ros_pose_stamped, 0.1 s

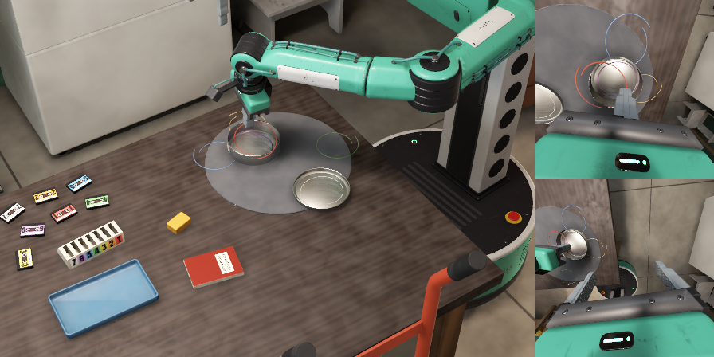R 639 -227 257, 0 0 -100, 0 -100 0, 110. L 678 -27 80, -4 -16 -99, -23 -96 17, 0. Camera 1527 1210 1393, -42 -57 -71, -80 60 -2
right_pose: {position: {x: 0.6389, y: -0.2272, z: 0.2572}, orientation: {x: -1.000, y: 0.000, z: 0.001, w: 0.000}}
right_gripper: {position: 0.1100}
left_pose: {position: {x: 0.6781, y: -0.0267, z: 0.0800}, orientation: {x: 0.990, y: -0.116, z: -0.011, w: 0.083}}
left_gripper: {position: 0.0000}

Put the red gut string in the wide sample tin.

right_pose: {position: {x: 0.6389, y: -0.2274, z: 0.2569}, orientation: {x: -1.000, y: 0.000, z: 0.001, w: 0.000}}
left_pose: {position: {x: 0.6670, y: -0.0535, z: 0.0799}, orientation: {x: 0.988, y: -0.115, z: -0.015, w: 0.098}}
